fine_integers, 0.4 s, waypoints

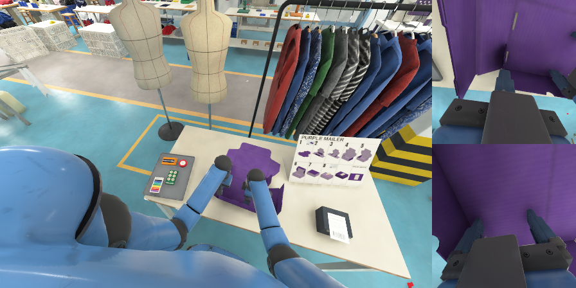R 473 -35 15, 0 0 -100, 100 -2 0, 90. L 433 116 86, -6 0 -100, -1 -100 0, 0. Camera 97 25 882, 60 21 -77, 33 -94 0
47338,-3499,1477,22423,21982,-3,8984,43263,11556,8642,-31399,150,965,0

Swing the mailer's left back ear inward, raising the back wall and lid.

47283,-3621,98,22437,21901,-26,9030,50528,11976,10642,-31398,375,-983,44
